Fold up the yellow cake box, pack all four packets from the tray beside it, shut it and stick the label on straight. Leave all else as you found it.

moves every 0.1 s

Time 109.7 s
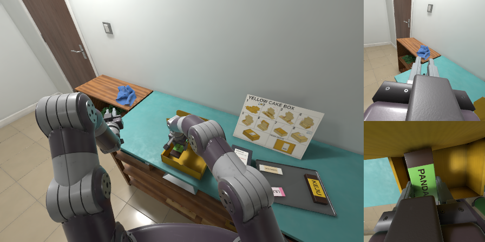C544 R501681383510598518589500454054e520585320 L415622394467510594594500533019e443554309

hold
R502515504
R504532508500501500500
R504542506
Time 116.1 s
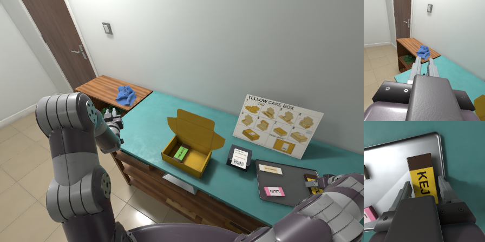C544 R677703336507594534597501478067e620612291 L415622395467510594594500533019e442554310

hold
R499499499500500500478
hold
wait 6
R498499500
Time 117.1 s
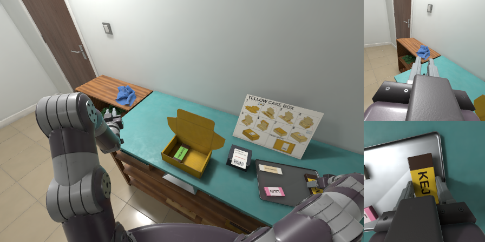C544 R677703336507594534597500478054e620612291 L415622395467510594594500533019e442554310

hold
R498499500
hold
hold
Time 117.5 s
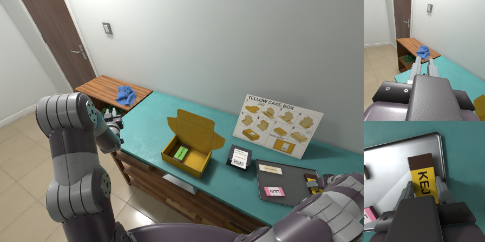C544 R677703337507594534597500478054e620612291 L415622395467510594594500533019e442554310

R484483497499500502500
R467470495497501505500
R449472494495501508500
R436484493494501510500
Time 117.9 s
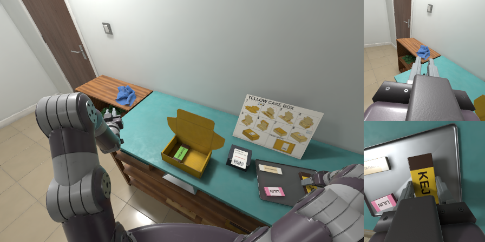C544 R661694335501596529597507476054e615597291 L415622395467510594594500533019e442554310

R433489492494501510500
R433489492493501509500
R433488492493501507500
R433487492493501506500
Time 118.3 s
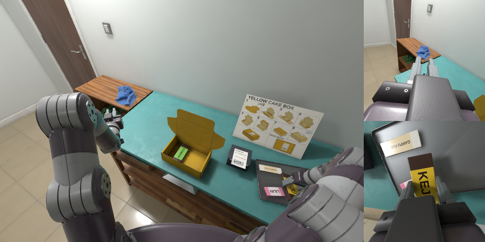C544 R633690331492598520595514473054e603582293 L415622395467510594594500533019e442554310

R434487492494501504500
R434487492493501503500
R434487493493501502500
R435488493493501500500
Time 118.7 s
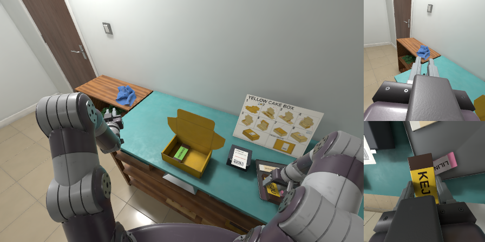C544 R606685328490599511594513469054e589570295 L415622395467510594594500533019e442554310

R435488494493501498500
R435488497494501496500
R437490503495501493500
R437491508497501491500
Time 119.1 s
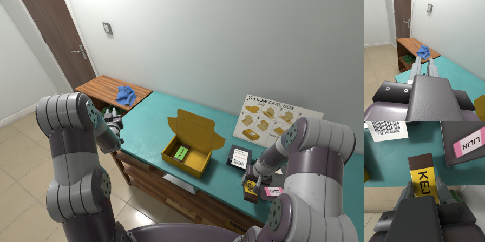C544 R579681328500600502594501467054e571561298 L415622395467510594594500533019e442554310

R439492517500501491500
R442493525503502491500
R444495531505502492500
R446497537507502494500
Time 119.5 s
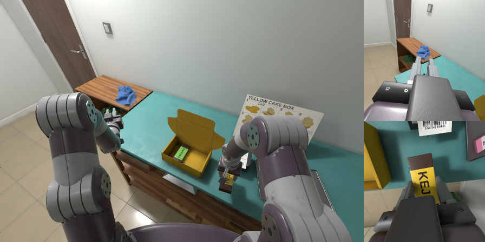C544 R555679339515599506592488464054e551561301 L415622395467510594594500533019e442554310

R447498541509502497500
R449498543510503498500
R450498545511504500500
R451497547512504502500
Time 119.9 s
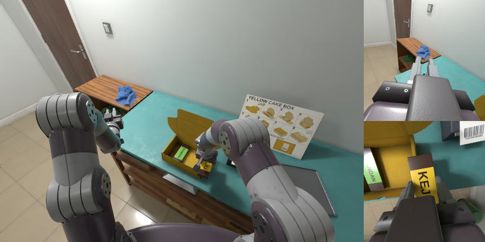C544 R534679358519597518590490457054e537567305 L415622395467510594594500533019e443554310

R453497548513503503500
R456496546512503504500
R473497529508502503500
R490498511
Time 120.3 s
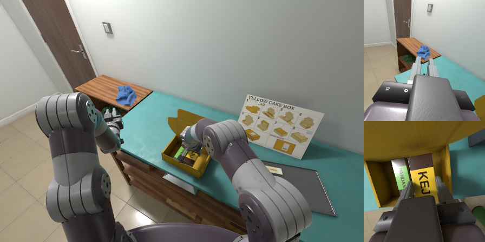C544 R520679373517594529588499453054e529575309 L415622394467510594594500533019e443554309

R499497502502500501500
hold
R501501500
R504514507500502500500
